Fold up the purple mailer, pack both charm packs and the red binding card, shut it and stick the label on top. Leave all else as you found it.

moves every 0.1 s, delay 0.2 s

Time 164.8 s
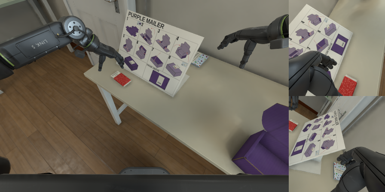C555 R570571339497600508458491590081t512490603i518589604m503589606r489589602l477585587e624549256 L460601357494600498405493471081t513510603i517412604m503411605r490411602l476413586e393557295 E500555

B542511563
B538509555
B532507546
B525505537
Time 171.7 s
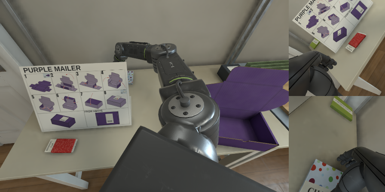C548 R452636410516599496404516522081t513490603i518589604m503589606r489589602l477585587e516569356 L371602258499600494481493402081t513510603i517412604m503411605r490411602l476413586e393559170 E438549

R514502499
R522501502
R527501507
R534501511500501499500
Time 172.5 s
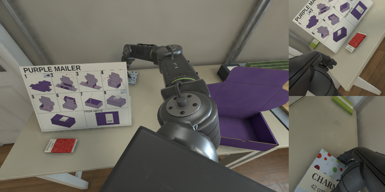C548 R466638415515599497404515525081t512490603i518589604m504592605r489590602l477585587e526567356 L370603258499600494481494402081t513510603i517412604m503411605r490411602l476413586e393559170 E438549

R555501492499542499500
R552501485499541499500r501499501
R549501480499538500500m499496501
R546501472499534500500
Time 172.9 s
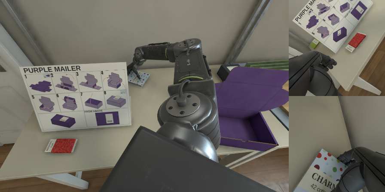C548 R483638414512599490424515564081t512490603i518589604m503589605r489590602l477585587e544560353 L370603258499600494481494402081t513510603i517412604m503411605r490411602l476413586e393559170 E438549

R543501466499531499500
R540500457499527499500m500497501r499498500
R536500451498524499500
R531499447495520498500m500498501e527484481
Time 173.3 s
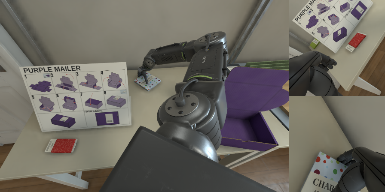C548 R498638405507599487455515588081t512490603i518589604m503588605r490590602l477585587e557553346 L370603258499600494481493402081t513510603i517412604m503411605r490411602l476413586e393559170 E438549

R525497446491517497500e523487482
R521496445487514497500e520489483
R518495443484512497500m500499501
R516495442483511497500
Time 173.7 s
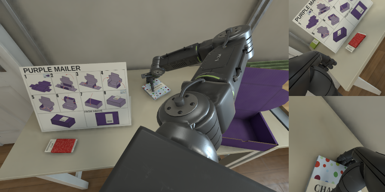C548 R509637385505598479479522595081t512490603i518589604m503588606r489589602l477585587e566547340 L370603258499600494481493402081t513510603i517412604m503411605r490411602l476413586e393559171 E438549

R513494441482509497500m500499501
R511495443482507497500
R509495445482506498500
R507496449483505499500m500499500
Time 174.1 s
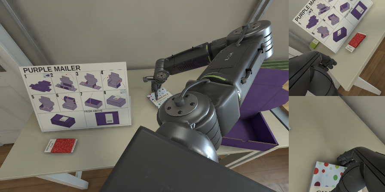C548 R513635368504593463490537592081t512490603i518589604m503589606r489589602l477585587e571542335 L370602258499600494481493402081t513510603i517412604m503411605r490411602l476413586e393559171 E438549

R506496452484504499500e508495491
R505497458487503499500r501500500
R504497465489502499500m500501500
R503498474492502499500
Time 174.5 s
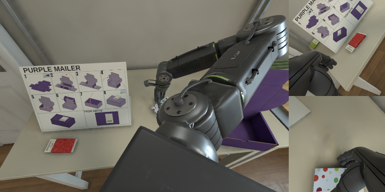C548 R515633351503585447495553584081t512490603i518589604m503587606r489589602l477585587e574540331 L370602258499600494481493402081t513510603i517412604m503411605r490411602l476413586e393559171 E438549

R502495483494501500500m500502499r500499501
R501481495r499499501
R500467503498500500500
R500469505r499499500
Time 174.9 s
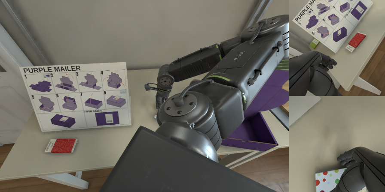C548 R516632342502579439497561579081t512490603i518589604m503588606r490590602l477586587e575539329 L370603258499600494481493402081t513510603i517412604m503411605r490411602l476413586e393559171 E438549

R500482503
hold
Rr500501500
hold
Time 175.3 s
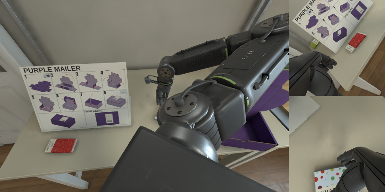C548 R516623344502579439498561579081t512490603i518589604m503589605r489589602l477586587e577536327 L370603258499600494481493402081t513510603i517412604m503411605r490411602l476413586e393559171 E438549

R501499499
hold
R506500501500499498500
R514502506500498495500
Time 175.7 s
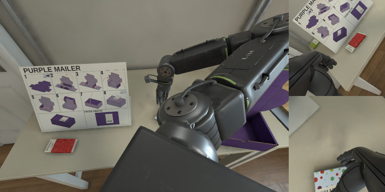C548 R516623344502579438498562579081t512490603i518589604m503589605r489590602l477586587e577536326 L370603258499600494481493402081t513510603i517412604m503411605r490411602l476413586e393559171 E438549

R526505509500498492500
R537508510500499492500e504496493
R546511508500501493500e508494487
R550513504501503496500
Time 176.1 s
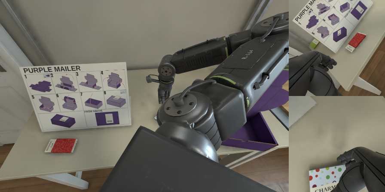C548 R522625346508578438500562578081t512490603i518589604m503589605r489590602l477586587e577535326 L370603258499600494481493402081t513510603i517412604m503411605r490411602l476413586e393559171 E438549

R543515500501503498500
R527517499
R510515498500501500500
R499510498
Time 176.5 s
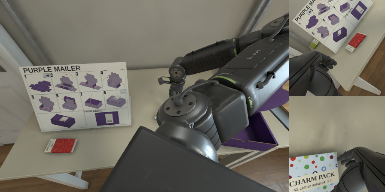C548 R537629348510578438505562579081t512490603i518589604m503589605r489590602l477586587e579533321 L370602258499600494481493402081t513510603i517412604m503411605r490411602l476413586e393559171 E438549

R489504497500499500500
R479501496500497500500
R469501494500496502500
R465500494500498505500
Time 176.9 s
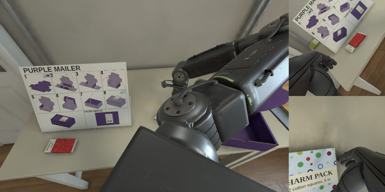C548 R537633347510578438505562579081t512490603i517588604m503589605r489590602l477586587e578534324 L370603258499600494481493402081t513510603i517412604m503411605r490411602l476413586e393559171 E438549

R463500492500499508500
R464500488500500509500i503502500e497511508
R466500484499498508500e496511509
R469500481499496505500e494510511
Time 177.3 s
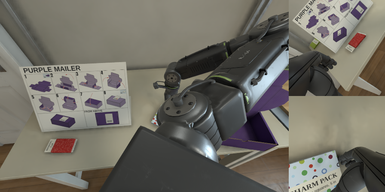C548 R525633346507579439499561579081t512490603i517588604m503589605r489590602l477586587e576537328 L370603258499600494481493402081t513510603i517412604m503411605r490411602l476413586e393559171 E438549

R474500482e494509511
R481500486500497501500
R488490493m501502501
R494474502i500501500
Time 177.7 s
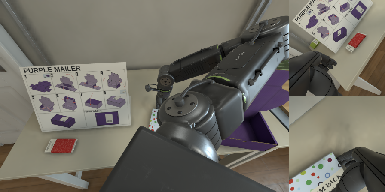C548 R515633340505579439494561579081t512490603i519588605m503588605r489590602l477586587e574541331 L370603258499600494481493402081t513510603i517412604m503411605r490411602l476413586e393559171 E438549

R497467506i499501500
R499475504
Rm500499499
R500497500
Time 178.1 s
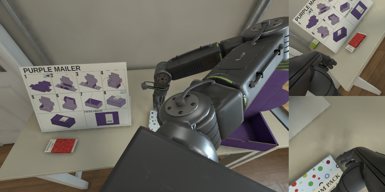C548 R512625341506579439493561579081t512490603i518589604m504590606r489590602l477586587e576539329 L370603258499600494481493402081t513510603i517412604m503411605r490411602l476413586e393559171 E438549

hold
hold
hold
R501487499
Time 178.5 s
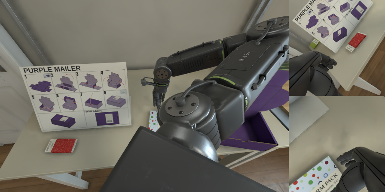C548 R512624341506579439492561579081t512490603i518588605m504589605r489590602l477586587e576539328 L370603258499600494481493402081t513510603i517412604m503411605r490411602l476413586e393559171 E438549

R498475497499501500500
R486461489497502501500e500490496
R471457478494504502500e492485505
R455460468491506503500e479486519
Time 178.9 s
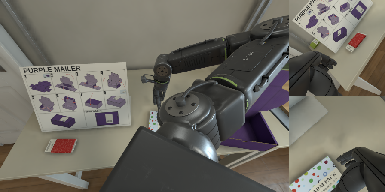C548 R511617340505578438493562578081t512490603i518588605m504589605r489590602l477586587e577537326 L370603258499600494481493402081t513510603i517412604m503411605r490411602l476413586e393559171 E438549

R445468463488508504500e472503530
R439476461487509504500e469520538
R438481461487510505500e465532540
R438484461487511506500e460537539
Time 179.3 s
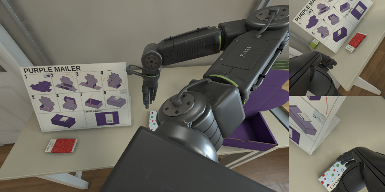C548 R494605329497571430497570571081t513490603i518588605m504589605r489590602l477586587e569537335 L370603258499600494481493402081t513510603i517412604m503411605r490411602l476413586e393559171 E438549

R437486460488511507500e454540538
R436487460488511508500
R435488460488512508500
R436489460488512509500
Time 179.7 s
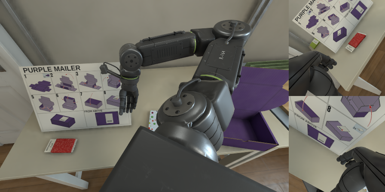C548 R472600316483560422500579561081t513490603i518588605m504589605r489590602l477586587e554550348 L370602258499600494481493402081t513510603i517412604m503411605r490411602l476413586e393559170 E438549

R436490460489513510500
R436490459490513511500
R436490458490514512500
R436490458490514512500
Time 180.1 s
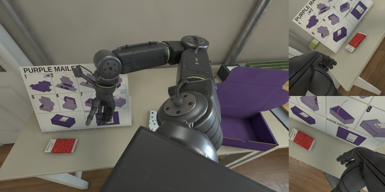C548 R449596302466547418500587550081t513490603i518588605m504589605r489590602l477586587e534563355 L370603258499600493481493402081t513510603i517412604m503411605r490411602l476413586e393559170 E438549

R438490459490514513500
R449489464491512512500e448522493
R463489471493510511500
R480491482495507507500
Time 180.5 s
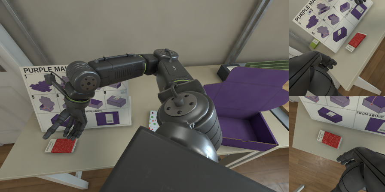C548 R428592289449532421495591541081t513490603i518588605m504589605r489590602l477586587e512574355 L371603258499600494481493402081t513510603i517412604m503411605r490411602l476413586e393559170 E438549

R492495491
hold
hold
hold
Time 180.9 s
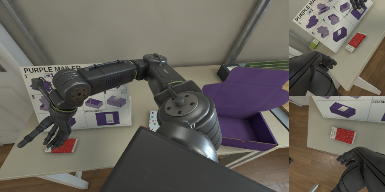C548 R422590285442526423491593537081t513490603i518588605m504589605r489590602l477586587e507576353 L370603258499600494481494402081t513510603i517412604m503411605r490411602l476413586e393559170 E438549

hold
hold
R501500500
hold
hold
R501500500
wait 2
L501499500501500500500
L504497502504501499500
L508492505511501497500e502502492
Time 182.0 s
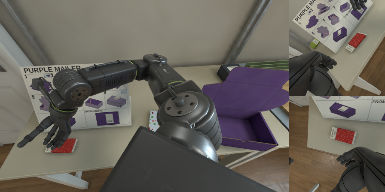C548 R422590285442525423491593537081t513490603i518588605m504589605r489590602l477586587e507576353 L370603258499600494481494402081t513510603i517412604m503411605r490411602l476413586e393559170 E438549

L512484508519501495500e504502485
L514473511528500493500e507503477
L514462511536497492500e510503470
L509450508542491492500e514503463
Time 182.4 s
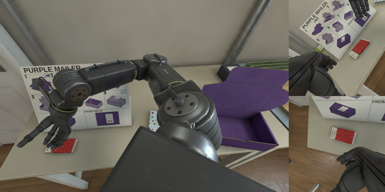C548 R422590285442525423491593537081t513490603i518588605m504589605r489590602l477586587e507576353 L374598261504599512479513403081t513510603i517412604m503411605r490411602l476413586e395559166 E438549

L500441500546483492500e518503458
L488436489546474492500e523504454
L473439474541464491500e527501452
L461450457533455489500e531499452
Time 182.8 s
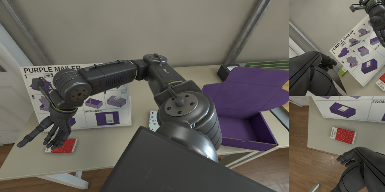C548 R422590285442525423491593537081t513490603i518588605m504589605r489590602l477586587e507576353 L375579264505579560497561421081t513510603i517412604m503411605r490411602l476413586e400560152 E438549

L454469440522448486500e536497452
L456493425510445483500e539495455
L466520414496445478500e541492458
L484542409484449474500e541490463
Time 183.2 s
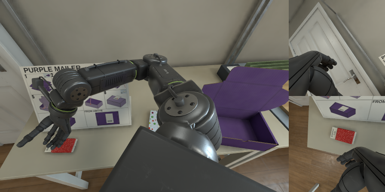C548 R422590285442525423491593537081t513490603i518588605m504589605r489590602l477586587e507576354 L359565247474559577544578455081t513510603i517412604m503411605r490411602l477413586e412558136 E438549

L506556408475456470500
L527561412469465468500
L544559420468474466500
L553551430469482467500
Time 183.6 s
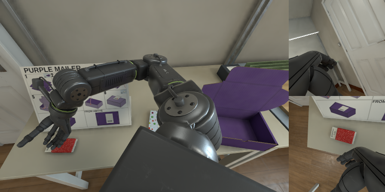C548 R422590285442525423491593537081t513490603i518588605m504589605r489590602l477586587e507576354 L357582215463583542584549477081t513510603i517412604m503411605r490411602l477413586e426554123 E438549

L555539443473488471500
L548528457478493476500
L536517471484496483500
L521508484491498489500
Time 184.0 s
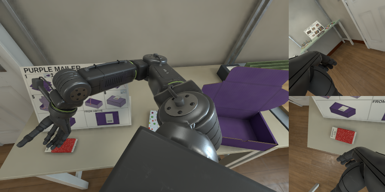C548 R422590285442525423491593537081t513490603i518588605m504589605r489590602l477586587e507576354 L377599192493600506599507485081t513510603i517412604m503411605r490411602l477413586e437550118 E438549

hold
hold
L501500500
hold
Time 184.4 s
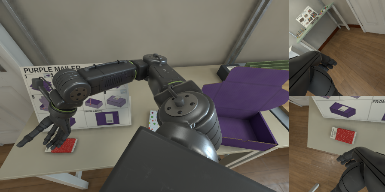C548 R422590285442526423491593537081t513490603i518588605m504589605r489590602l477586587e507576354 L381600189500600500599500485081t513510603i517412604m503411605r490411602l477413586e438550117 E438549

hold
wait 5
B501504495
B502511487
L500500500 B504520478
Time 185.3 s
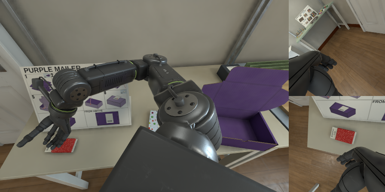C548 R422590285442525423491593537081t513490603i518588605m504589605r489590602l477586587e507576353 L380600189500600500599500485081t513510603i517412604m503411605r490411602l477413586e438550117 E438549

L499501498500500500500 B506528470
B508535461
B509541453
B511547446
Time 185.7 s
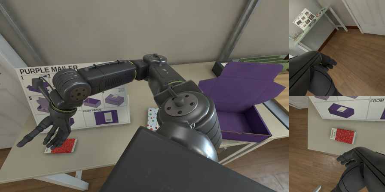C548 R421590285442525423491593537081t513490603i518588605m504589605r489590602l477586587e507576352 L380600189500600500599500485081t513510603i517412604m503411605r490411602l477413586e434550117 E438549

B512553440
B514558434
B515562429
B517565425
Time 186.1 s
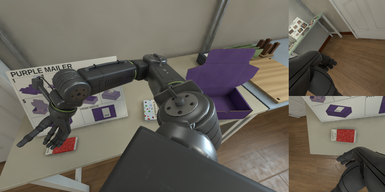C548 R421590285442525423491593537081t513490603i518588605m504589605r489590602l477586587e507576351 L380600189500600500599500485081t513510603i517412604m503411605r490411602l477413586e432550116 E438549

B517568423
B518569421
B518570420
B518570420
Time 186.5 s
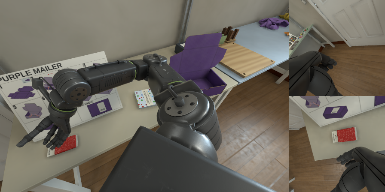C548 R421590286442525423491593537081t513490603i518588605m504589605r489590602l477586587e506576354 L380600189500600500599500485081t513510603i517412604m503411605r490411602l477413586e437550118 E438549

B517568422
B517566425
B516563428
B515560432
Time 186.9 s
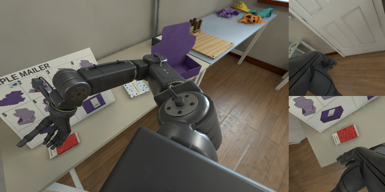C548 R421590286442526423491592537081t513490603i518588605m504589605r489590602l477586587e508576352 L380600189500600500599500485081t513510603i517412604m503411605r490411602l477413586e433550117 E438549

B513555437
B511549444
B510543451
B508537458
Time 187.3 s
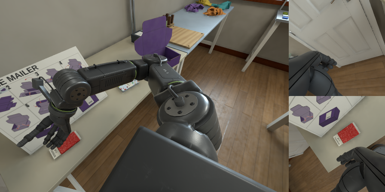C548 R422590286442526423492592537081t513490603i518588605m504589605r489590602l477586587e508576352 L381601189500600500599500485081t513510603i517412604m503411605r490411602l477413586e435550118 E438549

B506530466
B505522475
B503514484
B501507492
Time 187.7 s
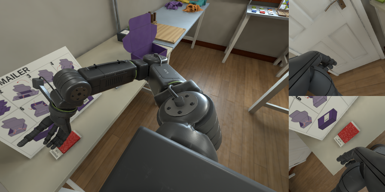C548 R422590286442526423492592537081t513490603i518588605m504589605r489590602l477586587e508576354 L381601189500600500599500485081t513510603i517412604m503411605r490411602l477413586e437550118 E438549

B500504494
B501508488
B502514478
B503521468
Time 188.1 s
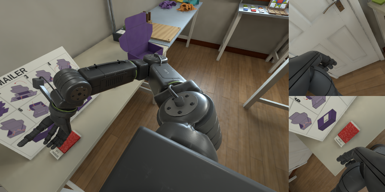C548 R422590285442525423491593537081t513490603i518588605m504589605r489590602l477586587e507576353 L381600189500600500599500485081t513510603i517412604m503411605r490411602l477413586e437550117 E438549

B504528458
B505534449
B507538441
B508542434
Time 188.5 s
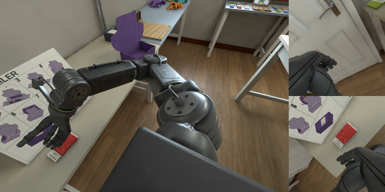C548 R421590285442525423491593537081t513490603i518588605m504589605r489590602l477586587e508576352 L380600189500600500599500485081t513510603i517412604m503411605r490411602l477413586e434550117 E438549

B508547427
B509550422
B510553419
B510554417
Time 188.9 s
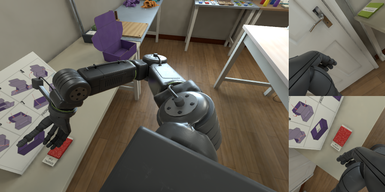C548 R421590285442525423491593537081t513490603i518588605m504589605r489590602l477586587e508576351 L380600189500600500599500485081t513510603i517412604m503411605r490411602l477413586e433550117 E438549

B510555415
B511555414
B511555415
B510553418
